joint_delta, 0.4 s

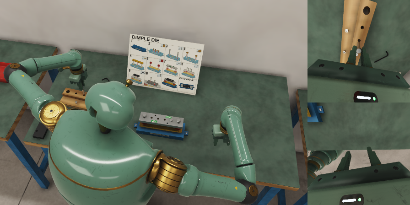R joints 41 57 -30 115 126 -143 -115, 405 -342 171, 0 0 -100, 51 -86 0, 49. L joints 104 78 -118 102 113 -85 -28, 403 459 123, 0 0 -100, 97 23 0, 15. Torso joints 389. Base. Camera -340 -391 1352, 54 29 -79, 48 -88 0

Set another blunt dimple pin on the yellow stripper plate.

L545442531595551418683485 B500500500
